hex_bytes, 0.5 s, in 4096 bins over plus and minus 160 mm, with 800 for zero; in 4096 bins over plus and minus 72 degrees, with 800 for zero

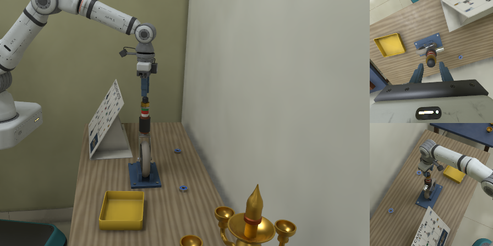R -130 405 1378, 1 100 0, 7 0 100, 40. Camera 767, 2 36 93, 100 -6 0

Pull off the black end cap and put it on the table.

7FB7F08F7800800800A20
